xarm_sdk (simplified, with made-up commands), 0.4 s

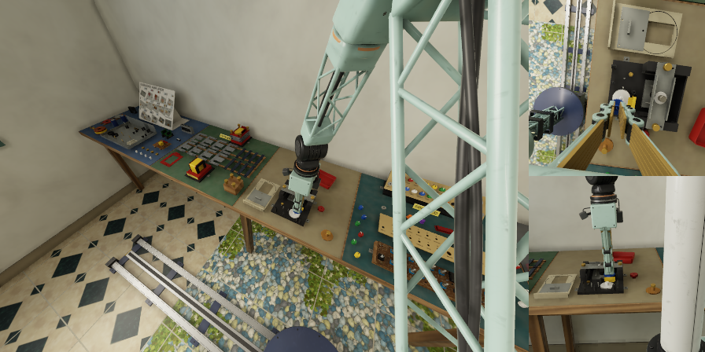R 533 333 96, 0 -2 -100, 100 0 0, 11. Camera 51 249 782, 61 33 -72, 48 -88 0
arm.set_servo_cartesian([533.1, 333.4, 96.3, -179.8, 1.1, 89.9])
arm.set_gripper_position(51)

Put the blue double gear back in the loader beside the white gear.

arm.set_servo_cartesian([544.8, 377.7, 77.5, -180.3, 0.0, 90.0])
arm.set_gripper_position(37)
